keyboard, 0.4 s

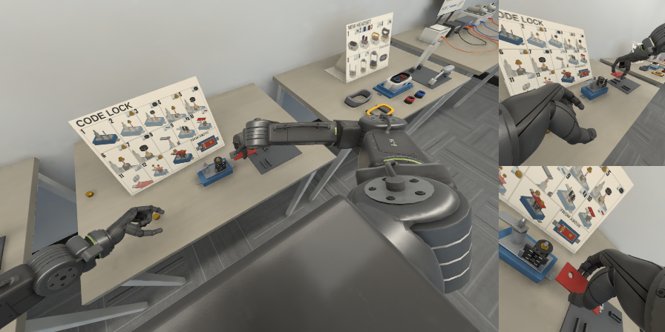R -29 518 416, 2 100 1, -48 0 88, 32, tips 13 16 104, 19 61 105, 5 62 105, -8 35 47, -18 35 43. L -254 495 150, 75 64 15, 19 0 -98, 25, tips 13 -14 104, 13 -66 106, 5 -36 62, -9 -34 56, -18 -33 50. Base. Camera 618, 0 83 57, 100 0 0

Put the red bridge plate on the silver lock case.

R> a80 r15 s26 q2 l1 x14
